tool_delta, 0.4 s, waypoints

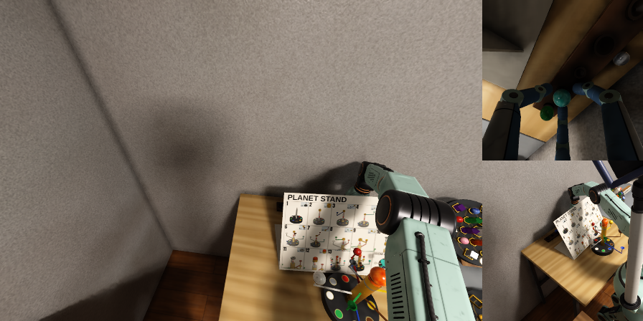R 520 702 516, 4 100 1, 3 -1 100, 38, tips 0 -27 146, 23 13 147, -23 14 147. Base. Camera 733, 0 61 79, 100 0 0

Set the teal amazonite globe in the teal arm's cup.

R500500500500500500489t500506500i494497500m505497500 B500500500
